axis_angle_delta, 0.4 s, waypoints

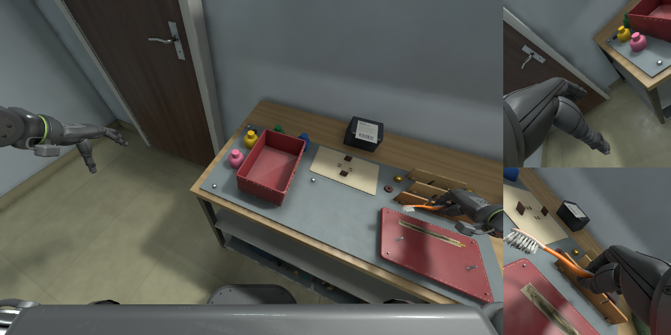R 338 -502 853, 18 -7 -98, 95 -26 19, 0, tips 13 38 104, 21 41 105, 5 39 104, -8 37 47, -18 35 43. L 441 370 959, 0 0 -100, -94 34 0, 81, tips 13 10 103, 18 -89 104, 3 -90 105, -11 -90 102, -24 -88 86. Base. Head 0 52. Camera 126 0 1309, 62 0 -79, 0 -100 0

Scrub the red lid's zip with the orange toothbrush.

right position: 1.4 1.1 0.0; rotation: -0.30 -0.89 -0.35 0.5; thumb: 0.2 1.8 -0.8; index: -0.3 -1.0 -0.5; middle: -0.1 -0.7 -0.4; ring: 0.0 -0.1 0.0; little: 0.0 0.0 0.0
left position: 0.0 0.0 0.0; rotation: -0.99 0.16 0.04 0.1
base: -0.1 -0.2 -1.1
